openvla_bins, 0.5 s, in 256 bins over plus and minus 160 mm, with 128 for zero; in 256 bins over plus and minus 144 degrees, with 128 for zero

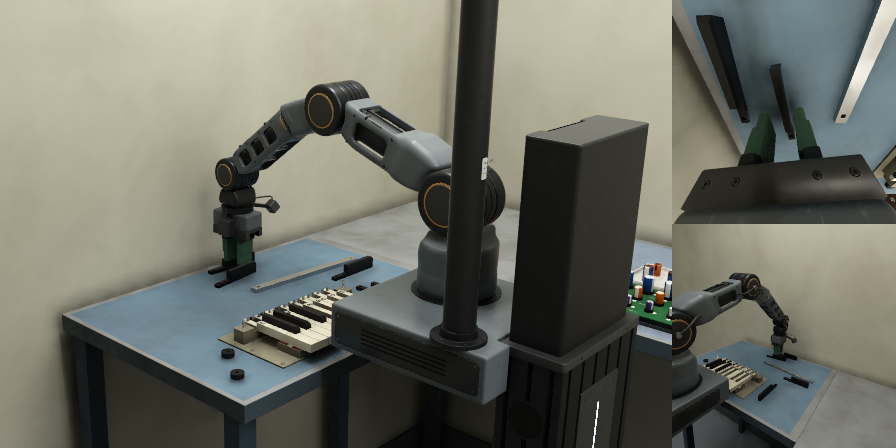R -215 69 2030, -2 95 30, 82 19 -54, 26. Base. Camera 735, 2 -95 -30

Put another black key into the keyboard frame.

127 146 132 128 128 128 71 128 128 128
